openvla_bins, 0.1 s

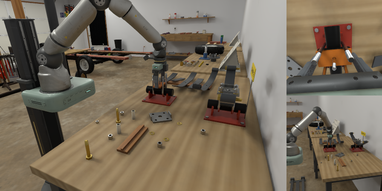R 95 -69 1021, 3 93 37, 44 -34 83, 89. Base. Camera 1216, -3 -93 -37

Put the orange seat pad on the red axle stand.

128 128 128 128 128 128 182 128 128 128
